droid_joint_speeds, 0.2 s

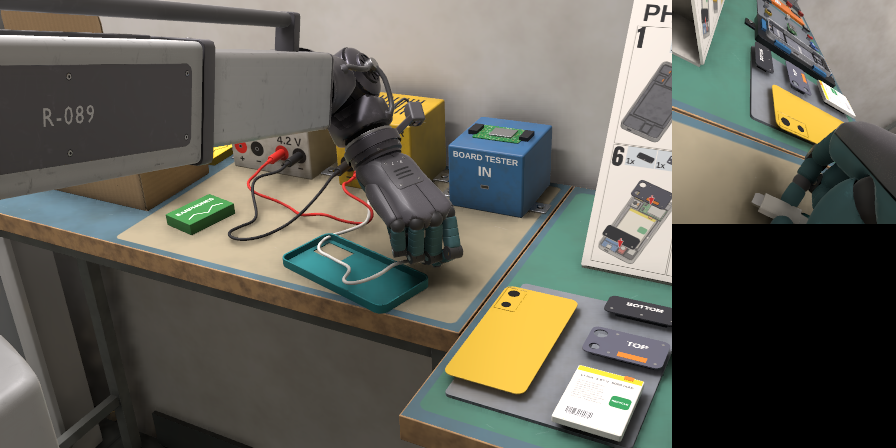R joints -4 73 204 -36 -97 124, 658 -73 8, -4 -9 -100, -45 -89 10, 0, tips 18 37 104, 19 57 103, 7 32 71, -8 29 64, -17 31 57. Torso joints 715. Base. Camera -91 -433 505, 75 48 -46, 50 -86 -8

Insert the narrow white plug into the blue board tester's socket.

[-0.01, 0.04, -0.019, -0.02, 0.10, -0.03, 1.00, 0.000, 0.000, 0.000, 0.000, 0.000, 0.000, 0.000, 0.000, 0.000, 0.000, 0.000, 0.000, 0.000, 0.000, 0.000, 0.001, 0.000, 0.000, 0.00]
